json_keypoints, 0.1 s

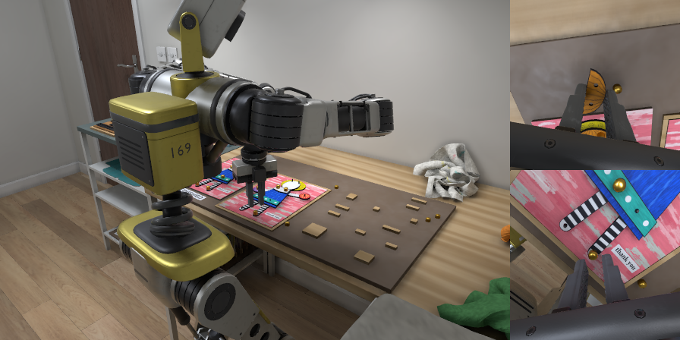R 204 3 63, 0 0 -100, 91 -41 0, 19. L 522 270 63, 0 0 -100, -27 -96 0, 23. Base. Camera -427 -668 555, 63 67 -40, 72 -70 -3
{"right": {"points": [203.3, 2.8, 182.8, 186.1, 11.1, 62.8, 221.5, -4.9, 62.9]}, "left": {"points": [521.7, 270.3, 182.7, 516.2, 249.8, 62.6, 527.7, 291.2, 62.7]}, "base": [0.0, 0.0, 0.000]}

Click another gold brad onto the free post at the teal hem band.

{"right": {"points": [209.7, -20.0, 187.2, 190.4, -13.7, 67.2, 229.8, -25.8, 67.3]}, "left": {"points": [507.6, 236.8, 190.1, 507.9, 217.7, 70.1, 507.1, 255.8, 70.0]}}
